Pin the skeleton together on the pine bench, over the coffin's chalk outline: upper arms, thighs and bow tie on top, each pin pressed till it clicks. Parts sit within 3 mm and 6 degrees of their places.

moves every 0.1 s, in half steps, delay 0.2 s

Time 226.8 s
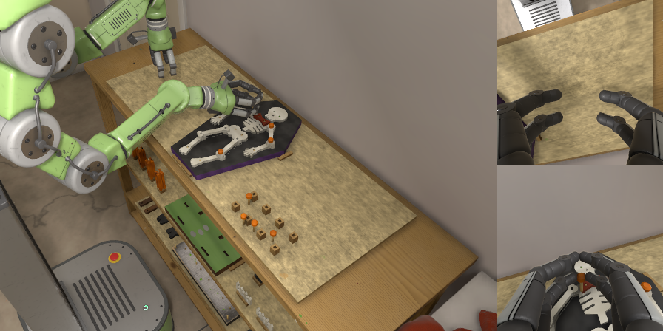C547 R508696502584527546546509411000t518493646i518506646m482515647r482488646e415671407 L439700538500600500465500594049t519533632i518467632m482467632r482533632e377662499

R492512523495496478500
R495512513497498487500
R497510503
R498506500
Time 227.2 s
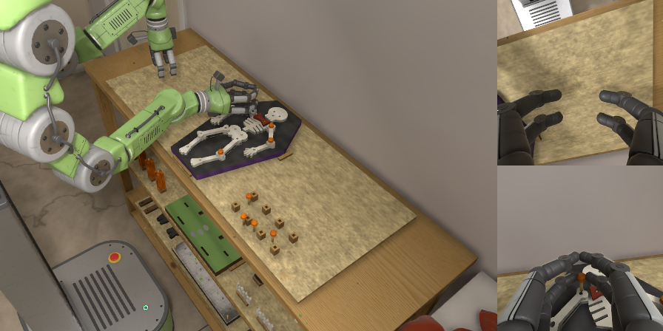C547 R507698506586517547548500412000t518493646i518506646m482515647r482488646e416673410 L439700538500600500465500594049t519533632i518467632m482467632r482533632e377662499

hold
hold
hold
hold
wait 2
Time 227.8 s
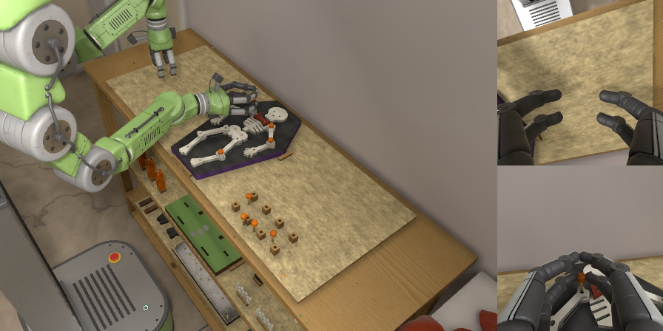C547 R507699506586517547548500412000t518493646i518506646m482515647r482488646e416674410 L439700538500600500465500594049t519533632i518467632m482467632r482533632e377662499

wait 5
R499500498
R500502498
R502504499
R500508500
R498510500
R498510500
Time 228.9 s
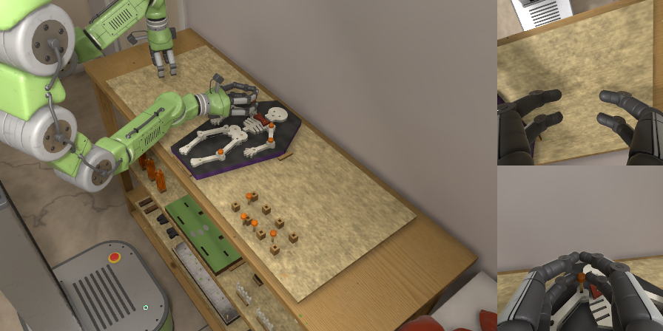C547 R507700506586517547548500412000t518493646i518506646m482515647r482488646e417674411 L439700538500600500465500594049t519533632i518467632m482467632r482533632e377662499

R499508498
R499510498
R499510498
R499510498
